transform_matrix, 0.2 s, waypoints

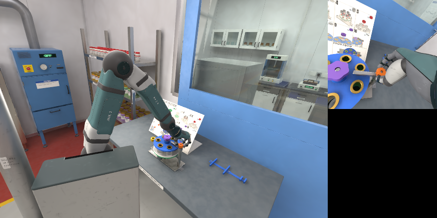R 213 -434 172, 27 -2 -96, -7 -100 0, 23, tips 11 27 123, 24 63 125, 2 68 126. Base. Camera -458 -56 729, 85 -33 -40, -34 -94 5
matrix: 0.960 -0.070 0.271 0.213 -0.067 -0.998 -0.018 -0.434 0.272 -0.001 -0.962 0.172; gripper: 0.023; thumb: 0.011 0.027 0.123; index: 0.024 0.063 0.125; middle: 0.002 0.068 0.126
base: 0.000 0.000 0.000

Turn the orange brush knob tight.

matrix: 0.959 -0.082 0.273 0.210 -0.081 -0.997 -0.016 -0.435 0.273 -0.007 -0.962 0.172; gripper: 0.035; thumb: 0.012 0.020 0.123; index: 0.024 0.072 0.125; middle: 0.002 0.075 0.126
